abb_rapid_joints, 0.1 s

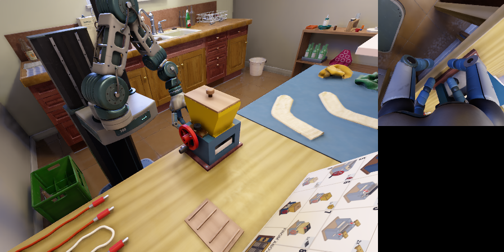R joints 12 -110 24 136 30 25 94, 346 218 36, 46 -7 -88, 87 -14 47, 51, tips 0 -35 157, 34 0 157, 0 35 158, -34 0 157. Torso joints 578. Base. Camera 816 -230 524, -59 55 -60, 73 68 -10
MoveAbsJ [12.4,-109.7,24.4,135.5,29.8,25.2,94.4], vmax, fine, tool0;
g_MoveTo 50.8;
Set_thumb [0.0,-34.8,157.1];
Set_index [34.1,0.0,157.3];
Set_middle [0.0,35.0,157.6];
Set_ring [-34.2,0.0,157.1];
Set_torso [578.5];
Set_base [0.0,0.0,0.0];

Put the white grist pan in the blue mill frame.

MoveAbsJ [11.1,-112.6,21.7,135.9,30.2,29.3,96.9], vmax, fine, tool0;
Set_thumb [0.0,-35.1,157.0];
Set_index [34.2,0.0,157.3];
Set_middle [0.0,35.1,157.2];
Set_ring [-34.3,0.0,157.1];
